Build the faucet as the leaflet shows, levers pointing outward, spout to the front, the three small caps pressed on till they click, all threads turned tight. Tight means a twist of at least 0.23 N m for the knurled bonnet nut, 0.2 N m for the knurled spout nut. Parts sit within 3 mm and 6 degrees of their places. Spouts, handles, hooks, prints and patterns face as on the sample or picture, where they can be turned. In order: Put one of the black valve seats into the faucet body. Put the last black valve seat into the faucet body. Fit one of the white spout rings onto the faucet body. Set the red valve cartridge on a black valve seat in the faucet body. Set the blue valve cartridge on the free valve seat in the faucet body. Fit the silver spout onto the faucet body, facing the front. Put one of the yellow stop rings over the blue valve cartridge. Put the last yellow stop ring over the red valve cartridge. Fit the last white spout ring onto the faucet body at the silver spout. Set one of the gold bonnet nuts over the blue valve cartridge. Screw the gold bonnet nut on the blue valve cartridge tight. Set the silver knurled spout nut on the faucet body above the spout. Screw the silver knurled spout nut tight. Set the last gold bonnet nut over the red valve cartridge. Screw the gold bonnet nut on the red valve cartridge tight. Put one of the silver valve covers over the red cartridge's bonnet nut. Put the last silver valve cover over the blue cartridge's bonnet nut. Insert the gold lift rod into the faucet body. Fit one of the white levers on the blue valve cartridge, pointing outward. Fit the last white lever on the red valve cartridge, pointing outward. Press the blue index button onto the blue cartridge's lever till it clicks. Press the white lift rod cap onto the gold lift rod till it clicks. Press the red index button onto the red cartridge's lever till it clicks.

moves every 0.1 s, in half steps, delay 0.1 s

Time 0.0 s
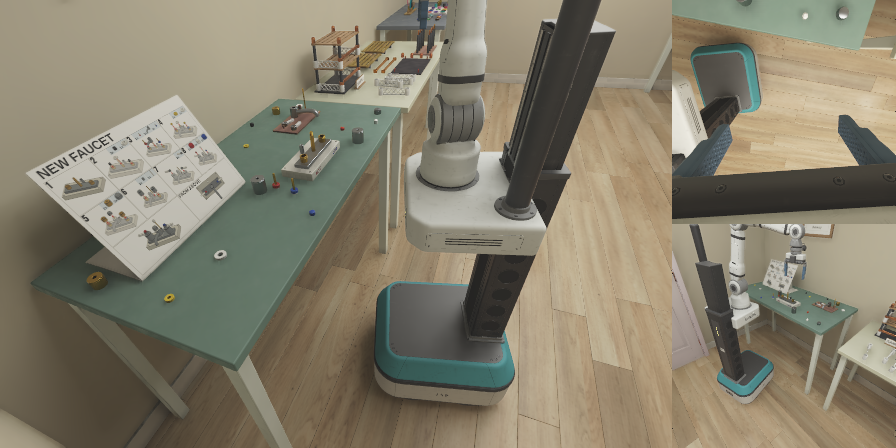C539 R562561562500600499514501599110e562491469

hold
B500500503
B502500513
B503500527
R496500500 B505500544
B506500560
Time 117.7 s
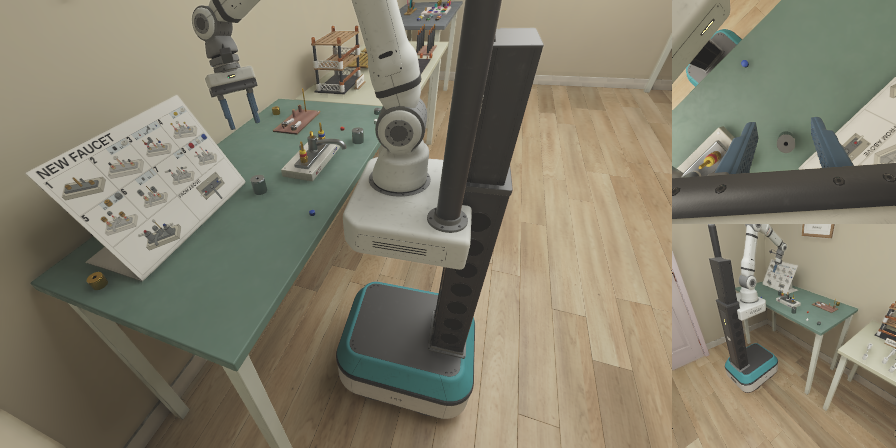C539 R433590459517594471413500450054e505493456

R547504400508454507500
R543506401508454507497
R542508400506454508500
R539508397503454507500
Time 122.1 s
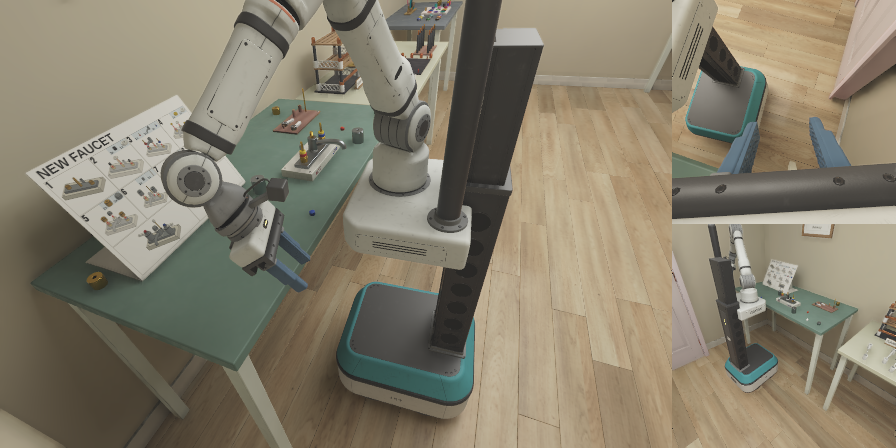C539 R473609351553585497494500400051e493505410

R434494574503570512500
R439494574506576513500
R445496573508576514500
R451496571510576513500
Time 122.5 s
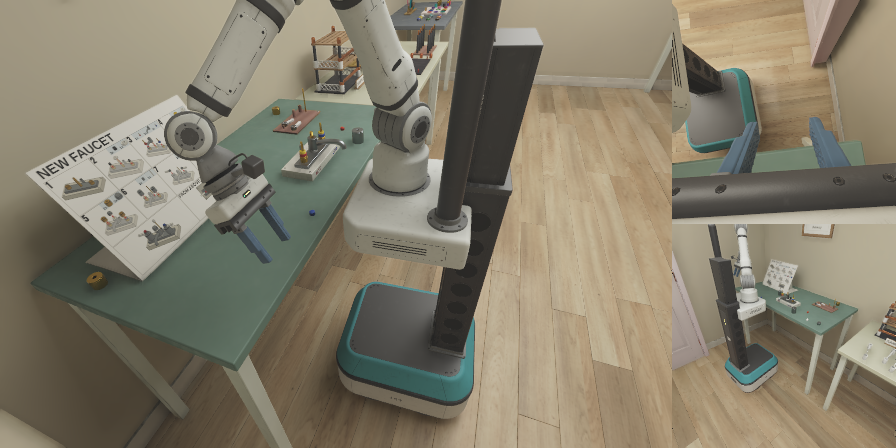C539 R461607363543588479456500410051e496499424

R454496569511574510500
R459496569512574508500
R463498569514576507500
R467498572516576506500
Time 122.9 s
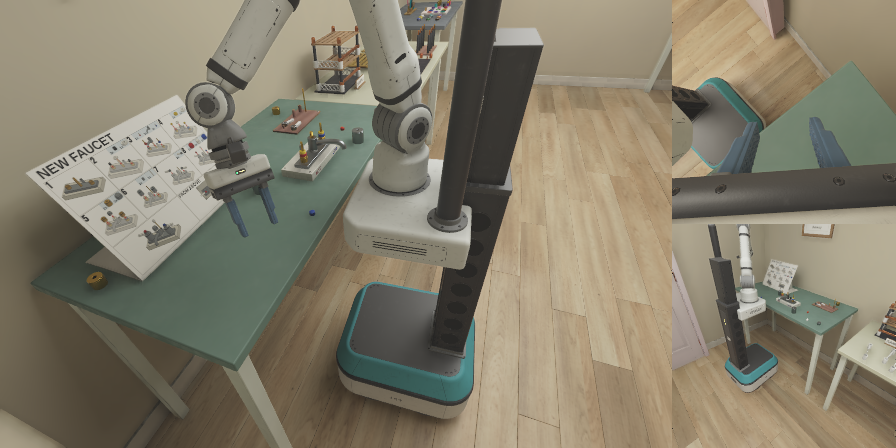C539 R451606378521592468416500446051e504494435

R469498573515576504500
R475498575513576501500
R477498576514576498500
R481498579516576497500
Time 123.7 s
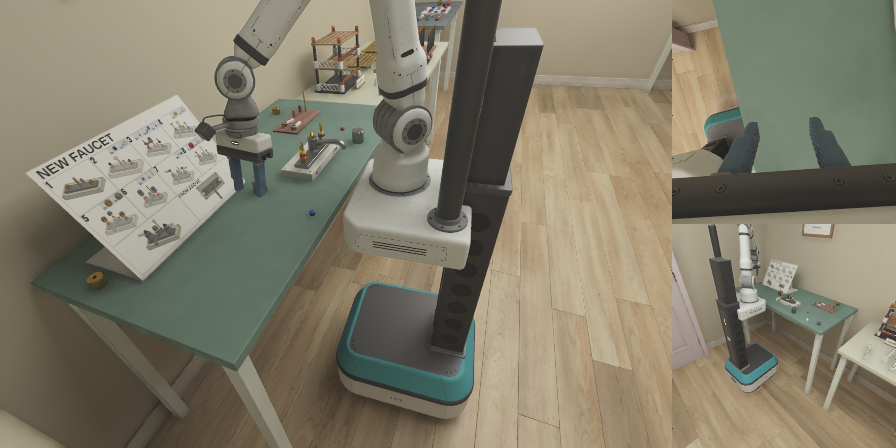C539 R440605411491599486416500555051e515491445

R500498597509576487500
R502498602509574487500
R507500607508570488500
R511500602504558489500
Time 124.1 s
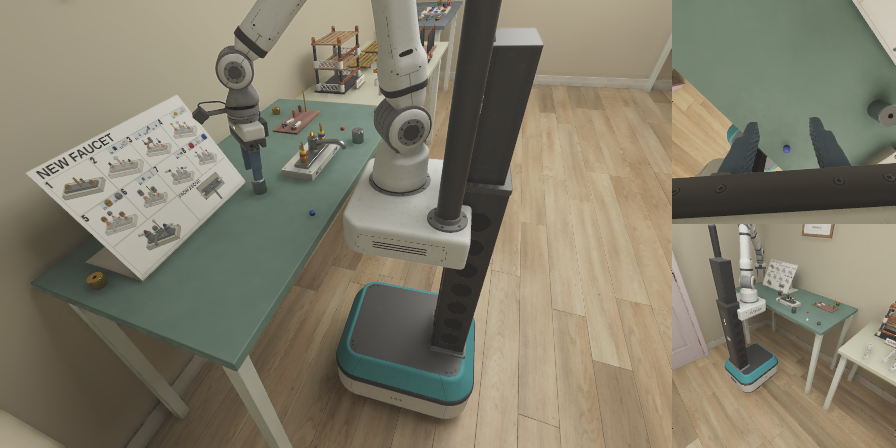C539 R439605431495600497456501590051e516490448

R513502591503540492500
R510504566502520495500
R506504543
R503502521502502499500
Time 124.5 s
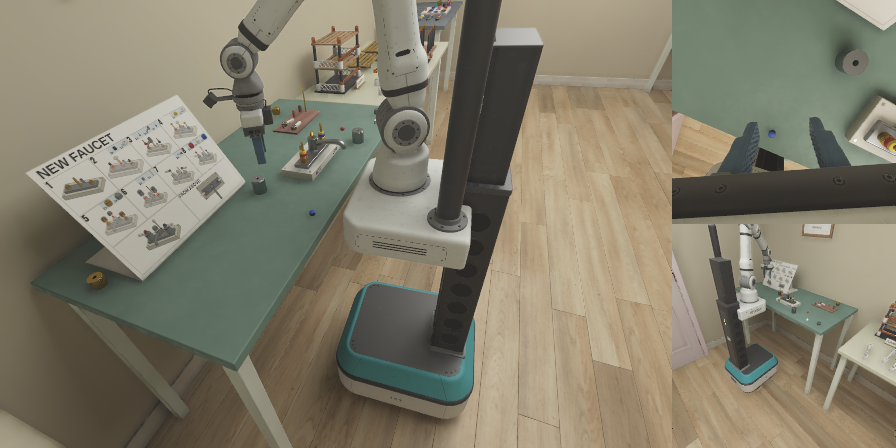C539 R442605449500600499485501599051e517490450

hold
hold
R500500500
hold
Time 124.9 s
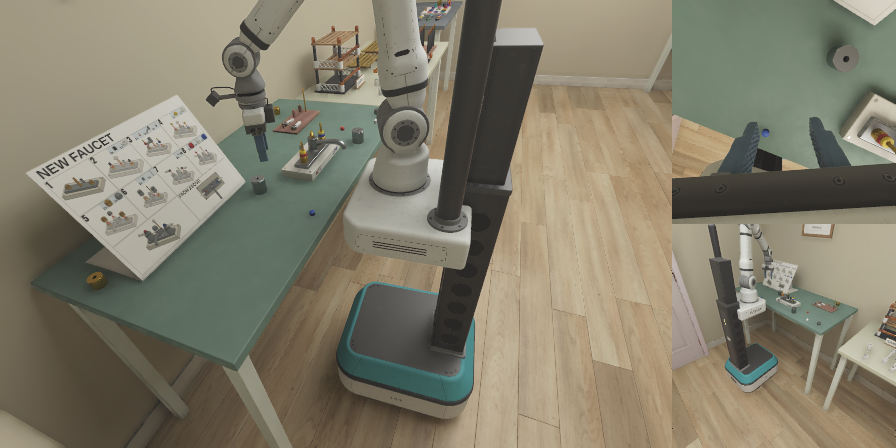C539 R442606452500600500486500599051e517490451

B498500500
B493500500
B488500500
B483500500
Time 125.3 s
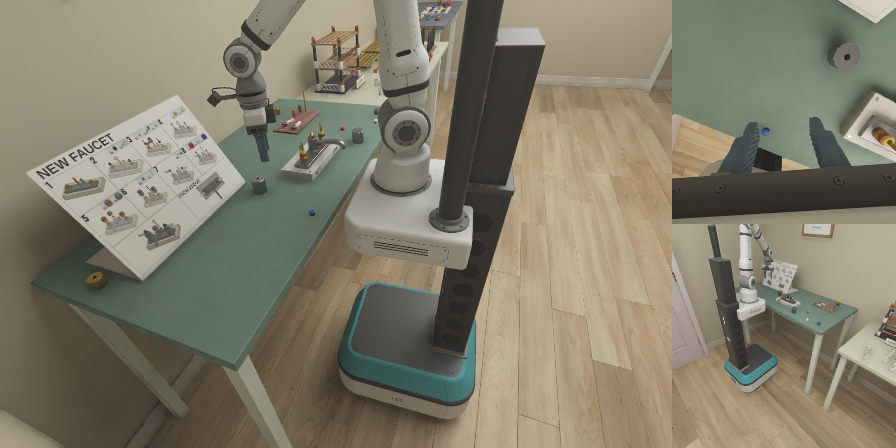C539 R443606451500600500486500599051e518490450

B478500501
B472500501
B467500501
B463500501
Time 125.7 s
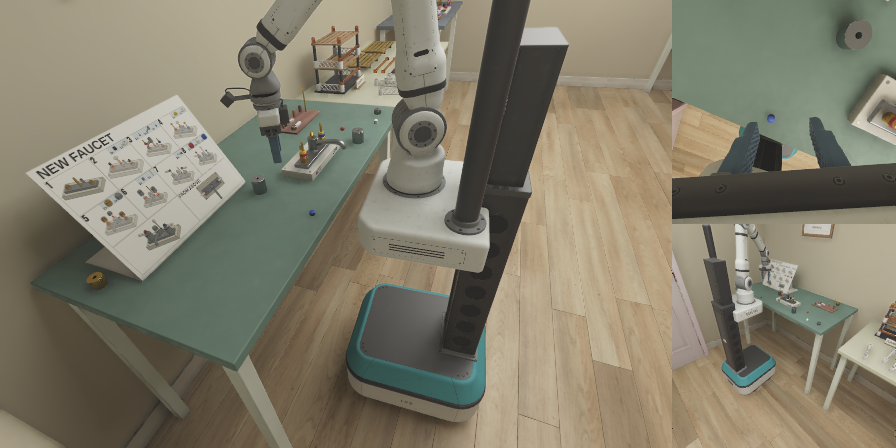C539 R453606448500600500486500599051e526490447

B459500502
B455500502
B452500502
B449500503
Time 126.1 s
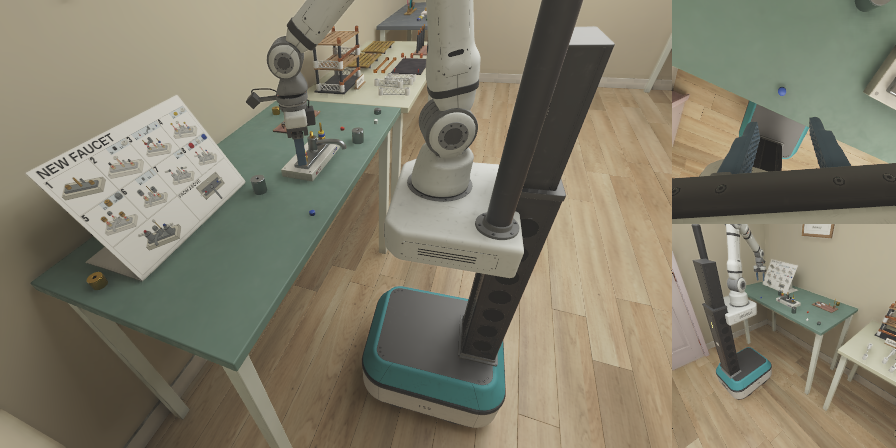C539 R469606443500600500486500599051e542490442

B445500503
B443499503
B441499504
B439499503
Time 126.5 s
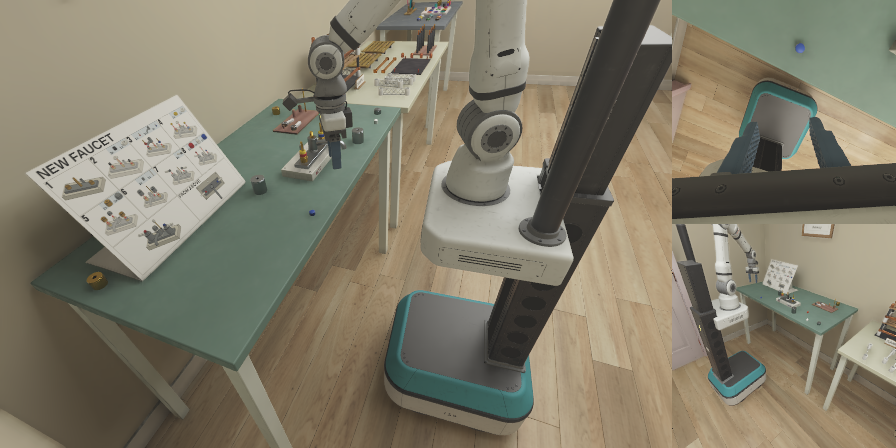C539 R491606435500600500486500599051e563490435

B438499502
B437499502
B437499502
B437499502
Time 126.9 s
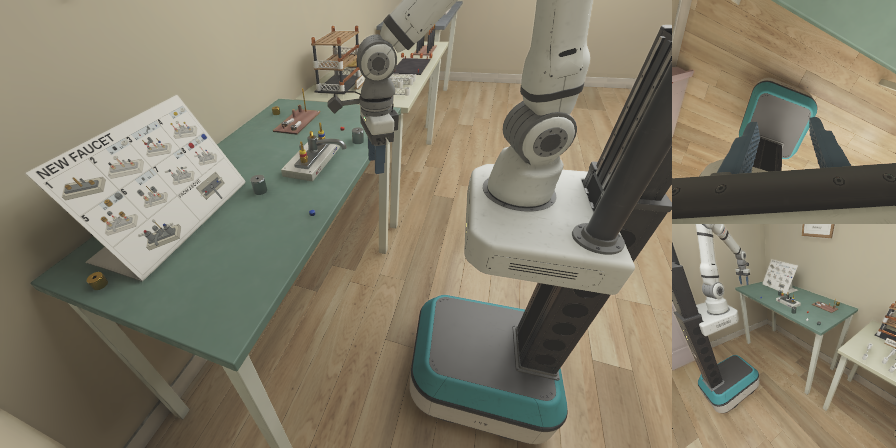C539 R515606427500600500485500599051e587490427

B438500501
B439500501
B441500501
B442500501
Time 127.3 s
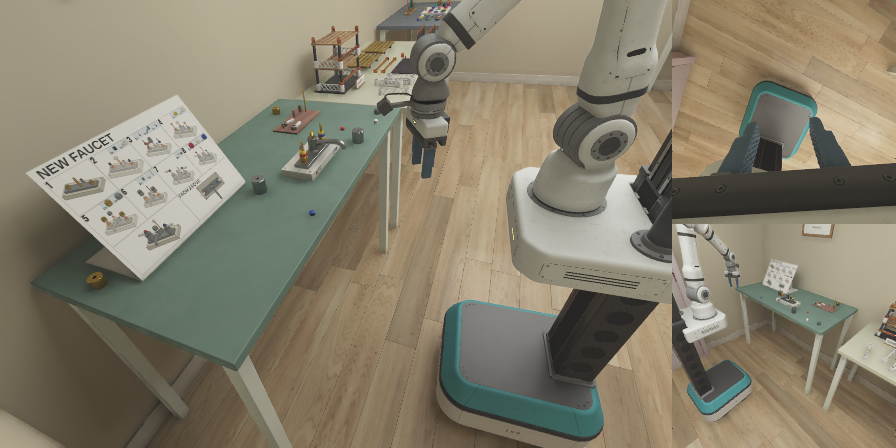C539 R536606419500600500485500599051e611490419

B445500501
B448500502
B451500502
B454500502
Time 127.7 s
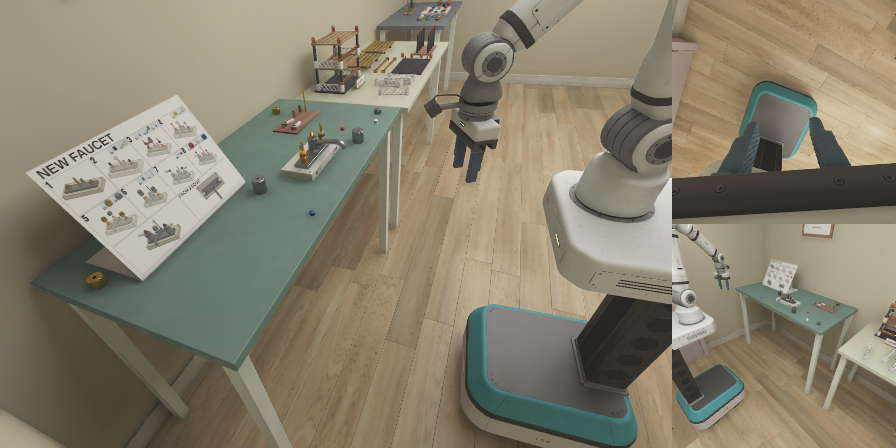C539 R560606412500600500485500599051e633490412

B458500502
B462499502
B467499502
B472499500
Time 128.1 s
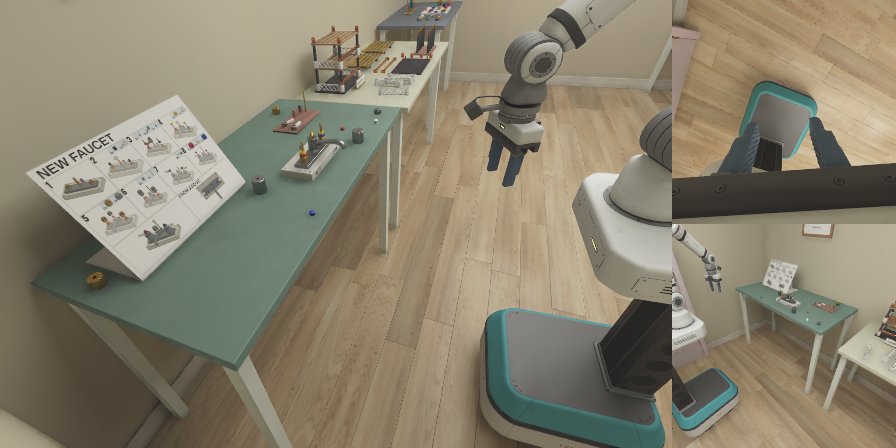C539 R576606406500600500484500599051e649490407

B477499499
B481499499
B486499499
B492499499
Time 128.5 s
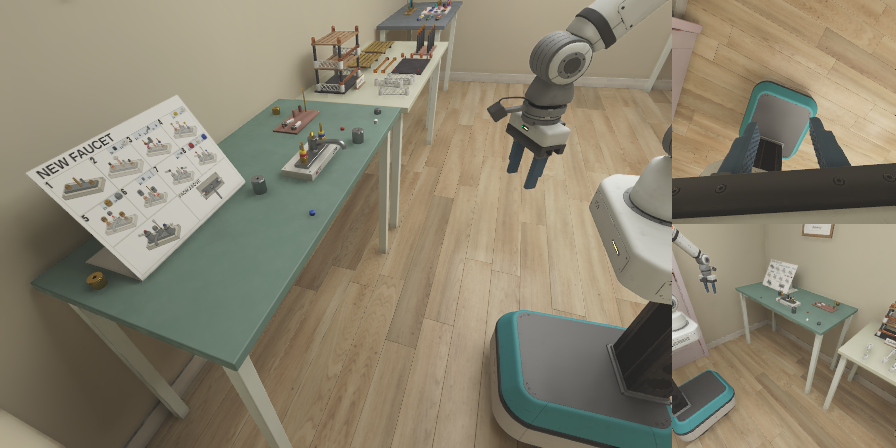C539 R585606403500600500484500599051e659490404

hold
hold
hold
hold
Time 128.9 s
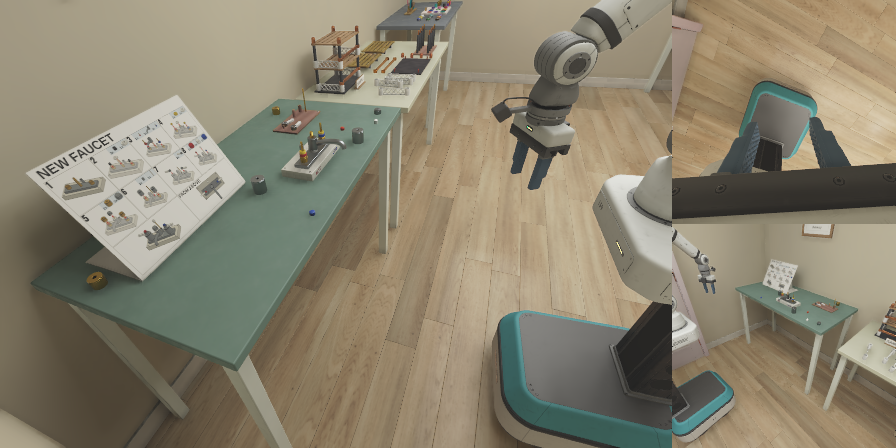C539 R586606403500600500484500599051e661490403

R501500517500510504500 B500500500
R500500539498522510500
R503500569499536518500
R502502591500548524500
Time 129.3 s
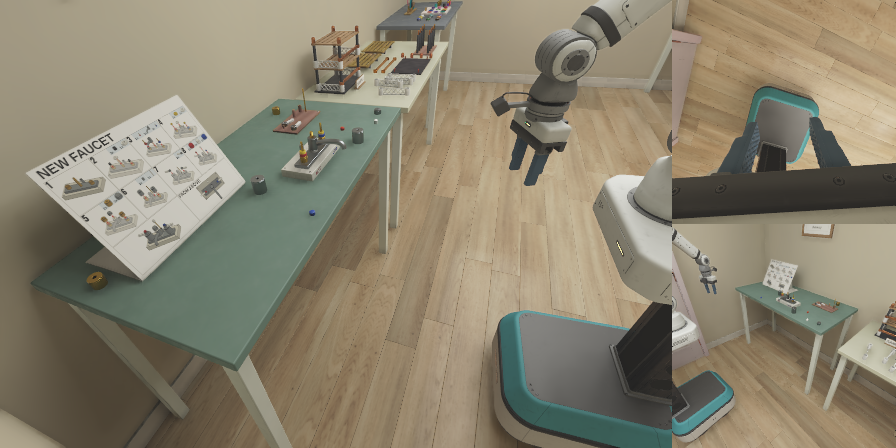C539 R586606406497600500491500600051e663490403

R502502607503558527500
R503502617507562530500
R505502623511564530500
R506500625515564528500
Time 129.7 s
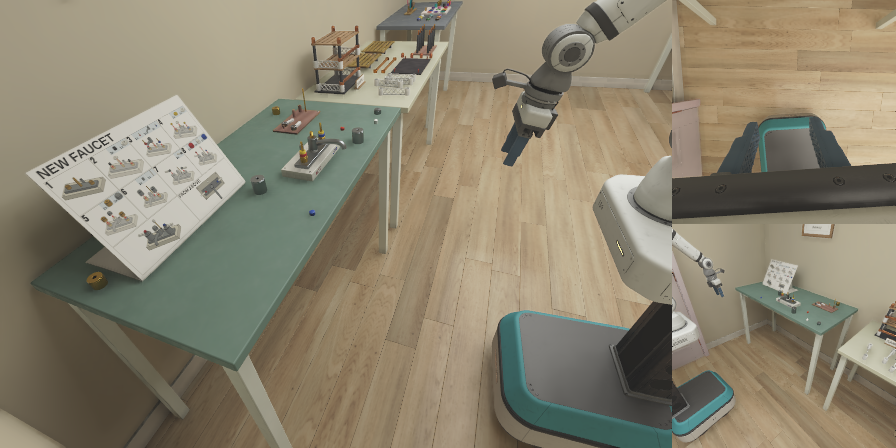C539 R587606430477597508534500594051e669490404

R504498621516562526500
R507500618519560522500
R508500610520556520500
R509498601520552515500
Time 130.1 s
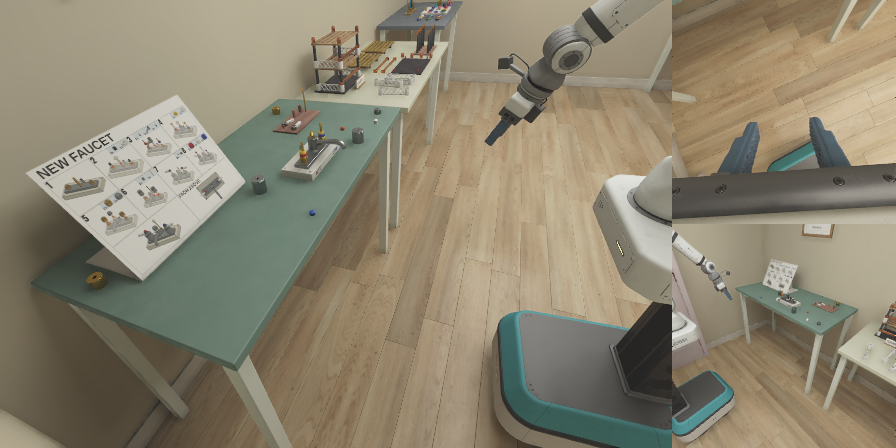C539 R588607451470591527567500574051e668490406

R509496597520550515500
R510496605524552513500
R511496611525556513500
R512494613526558510500
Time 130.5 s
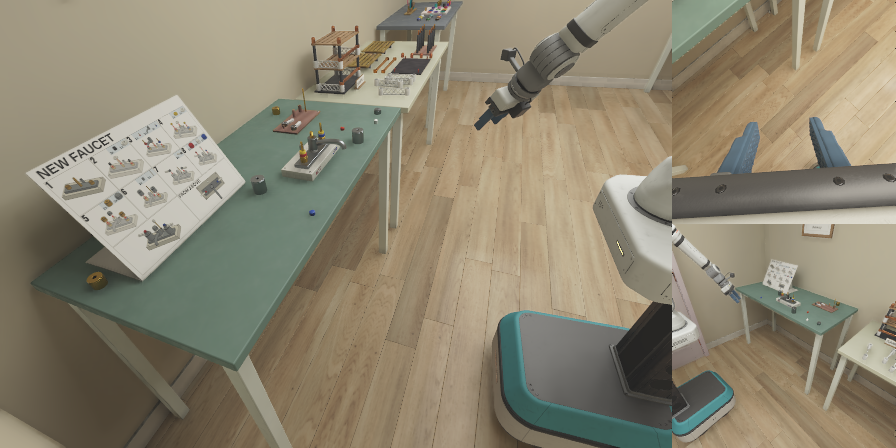C539 R590607475476582553591500541051e661490410

R512494604527554507500
R511496583522542505500
R508496556516528502500
R504496529509516500500
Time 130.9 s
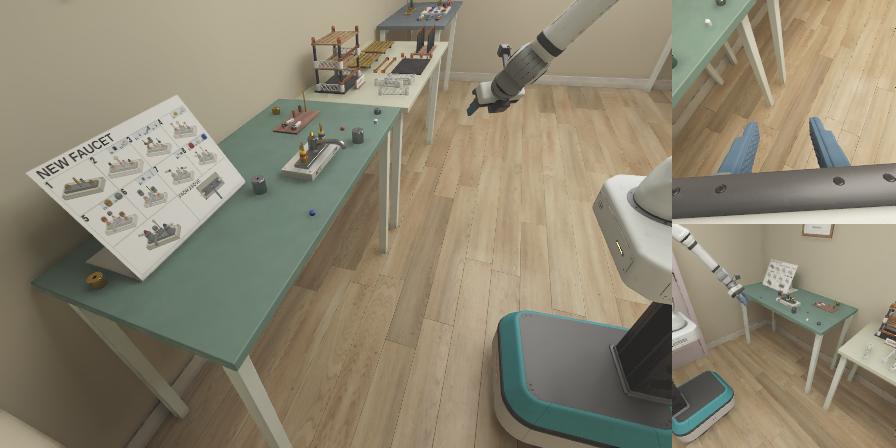C539 R593606494493571570600500509051e650494418

hold
hold
hold
R512500512
R529500526
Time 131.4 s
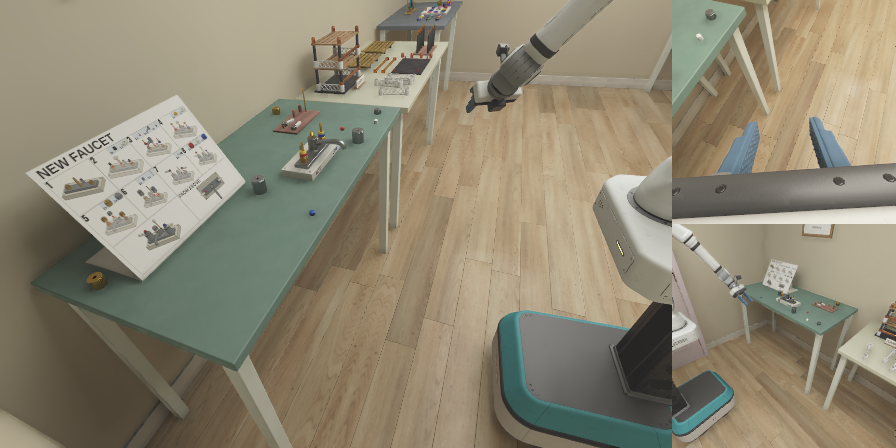C539 R593606496497570572600500504051e647495420

R555498548500506500500
R573498559500512500500
R588498568498520501500
R597498568497524499500
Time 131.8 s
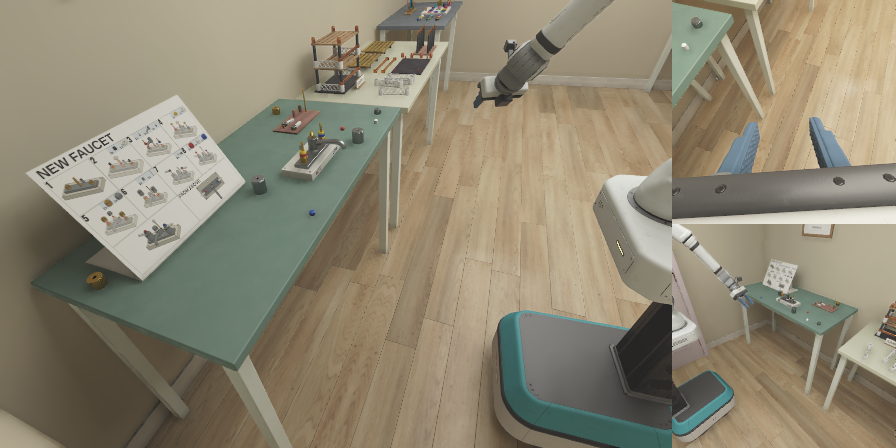C539 R601606503499570572600500502051e650494423

R601498568497528499500
R604500565497530499500
R607500561498532501500
R609498556498534501500
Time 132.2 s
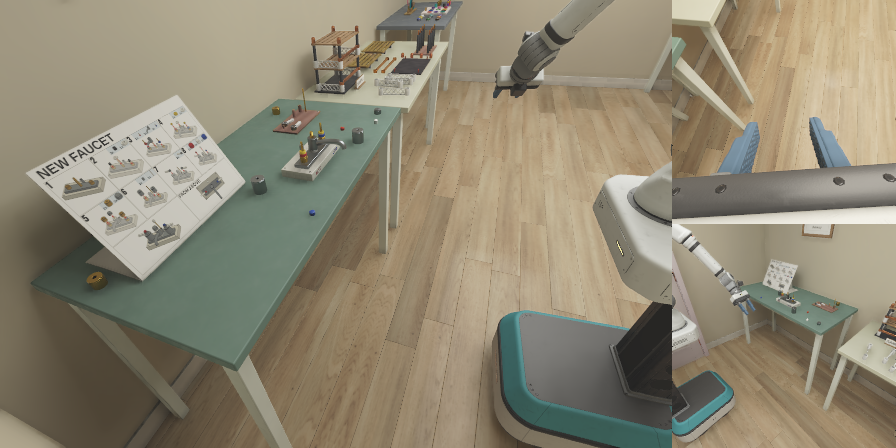C539 R623606518513571569598500482051e655494428

R611500551496538502500
R613500546496540502500
R615500540496540502500
R617498535496540502500
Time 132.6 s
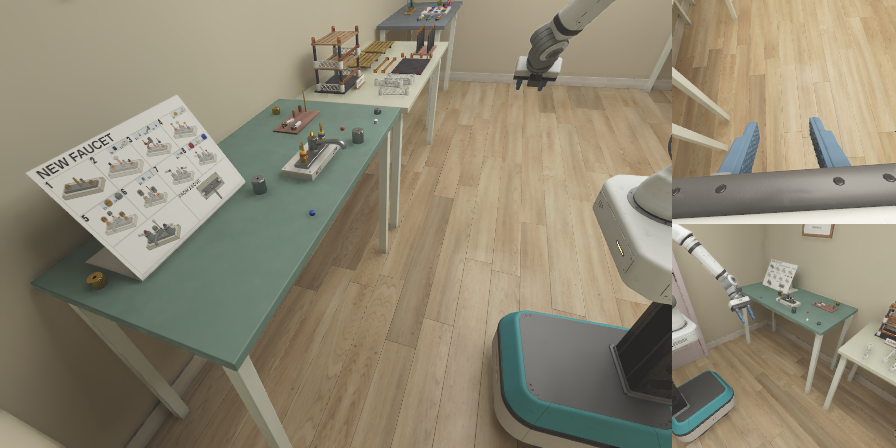C539 R646606529529573562591501458051e658496434

R619500530496540502500
R618500523496542502500
R621500515498542501500
R620500509498542501500
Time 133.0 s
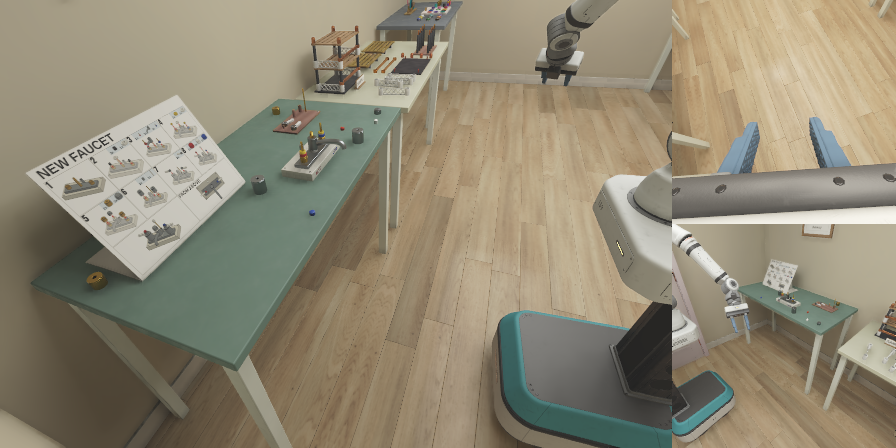C539 R670606536543575549575500434051e663497441

R621500505497542503500
R620500498497542503500
R621500491499542503500
R621500485499540503500
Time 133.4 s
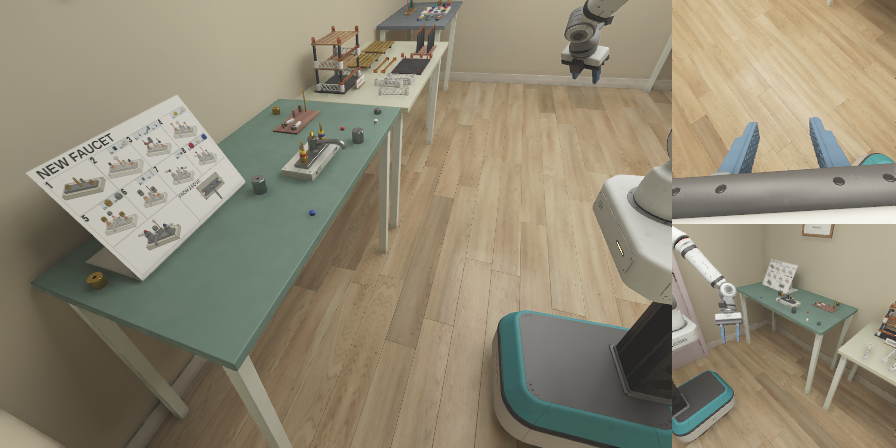C539 R695606537554577533552500415051e670499446

R618500480499538503500
R617500473499538503500
R615500468499536503500
R613500464499534503500
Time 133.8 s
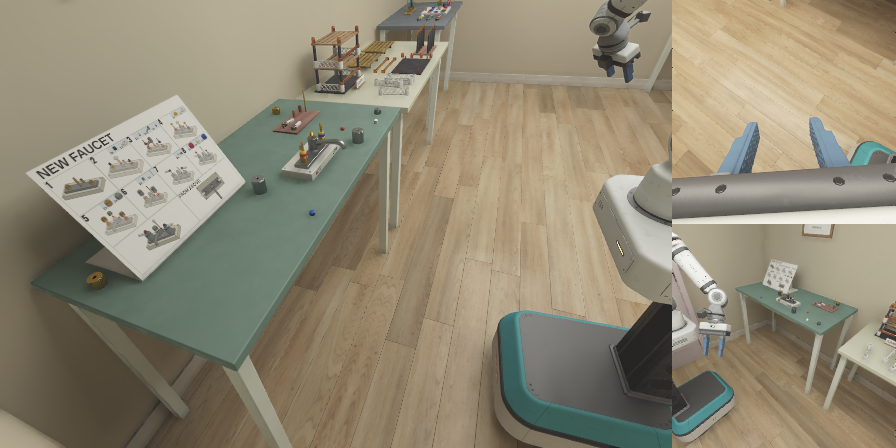C539 R719606533559579517526501404051e678501450

R612500460499530503500
R609500455499528503500
R608500451499526503500
R606500448500524500500
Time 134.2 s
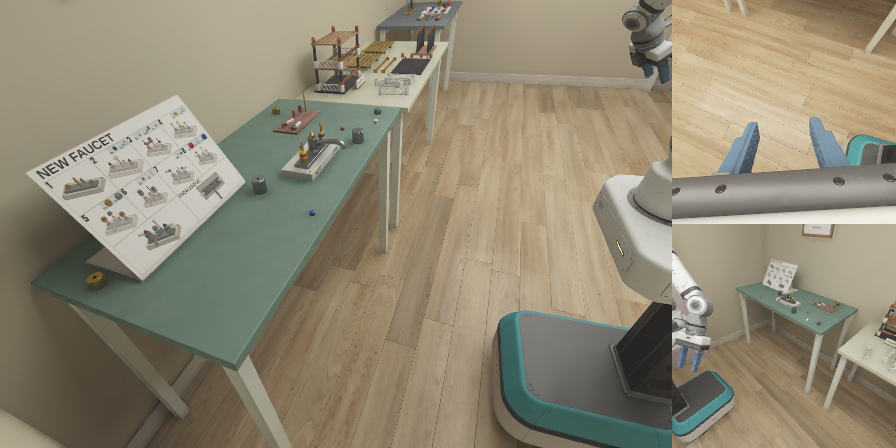C539 R740606526559580504507500400051e687503451

R598500449500516500500
R586502452500510500500
R565500464
R544500476
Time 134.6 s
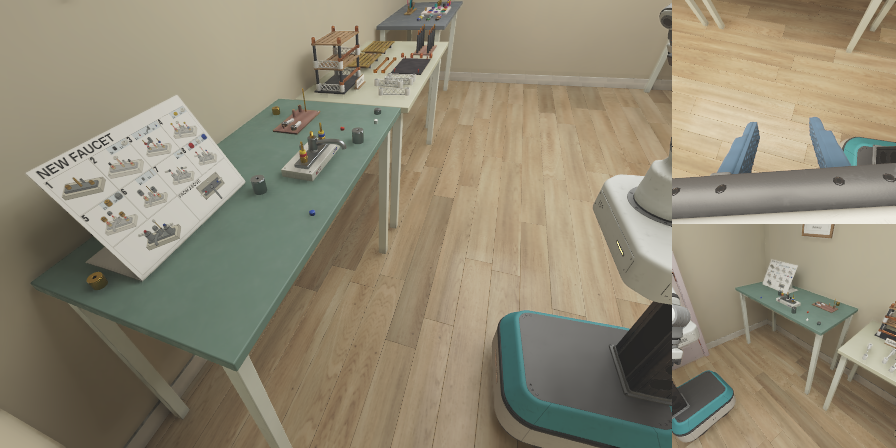C539 R763607515558581495491500400051e696503449

R521500488
hold
hold
hold
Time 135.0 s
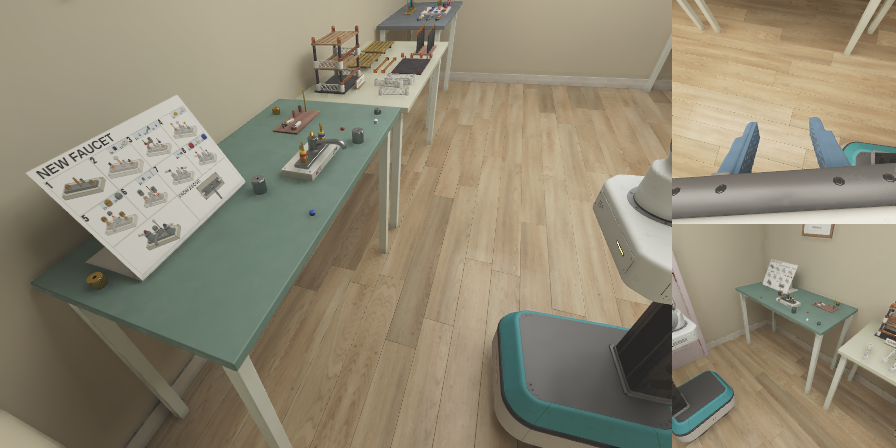C539 R769607511558581495491500400051e698503448

hold
R482498504
R462498508
R434498514
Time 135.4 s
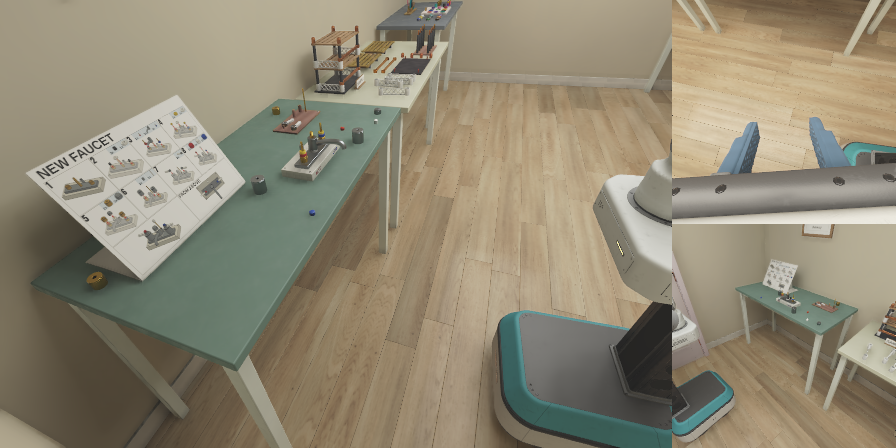C539 R769607511558581495491500400051e698503448

R413498517499500503500
R396498518501498506500
R389498517501498506500
R387498516501498508500
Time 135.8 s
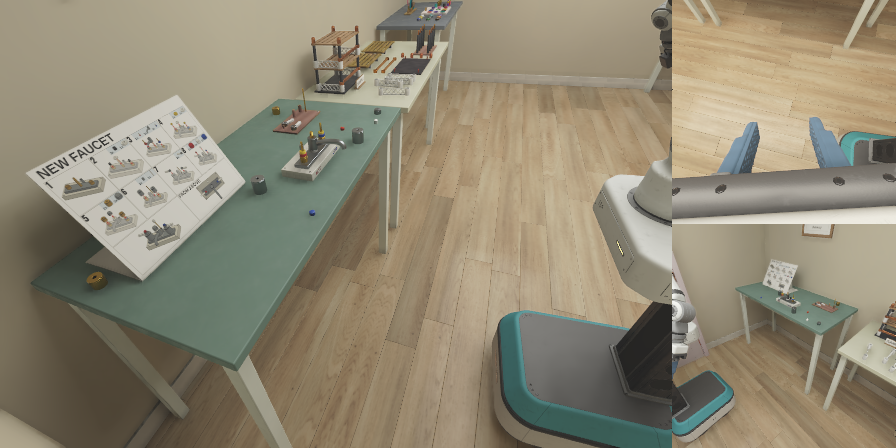C539 R754607514558581495491500400051e691502448

R386502514500496509500
R387500512500496509500
R384500506501496508500
R383500504502496510500
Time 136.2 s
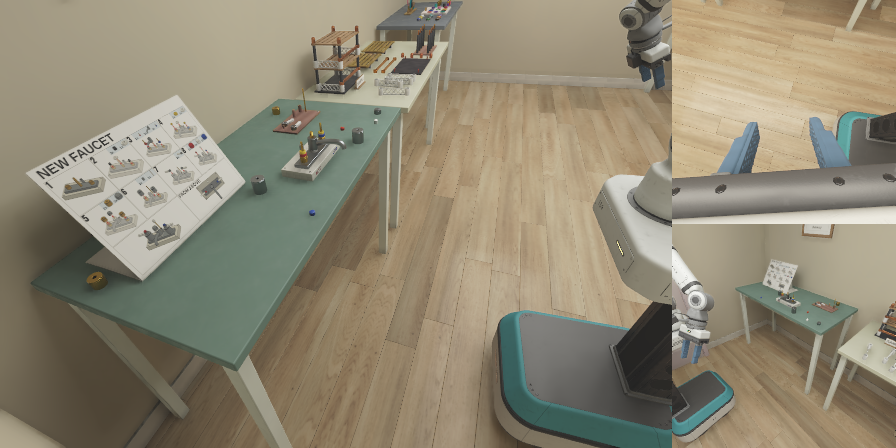C539 R728606518553585497494500400051e682500446

R384500502500496511500
R385500499499496512500
R386502495499496512500
R384500491500496511500
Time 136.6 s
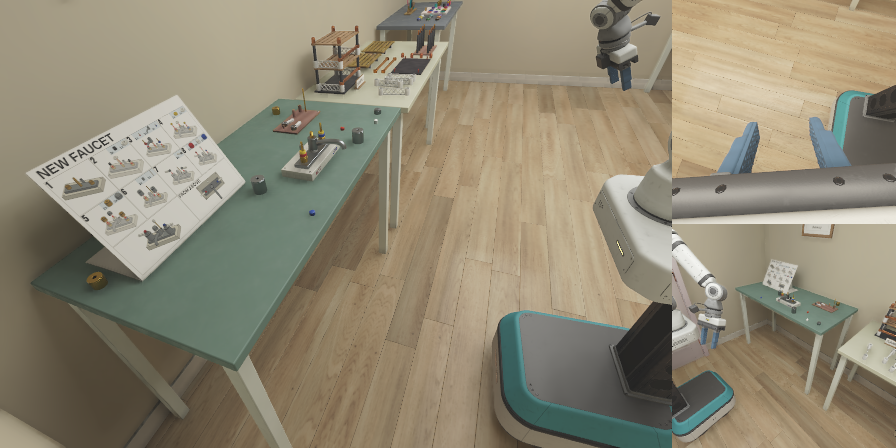C539 R704606518548588499497500400051e675498444

R385500488501496513500
R384500487499496513500
R385500484499496513500
R385500479499496513500
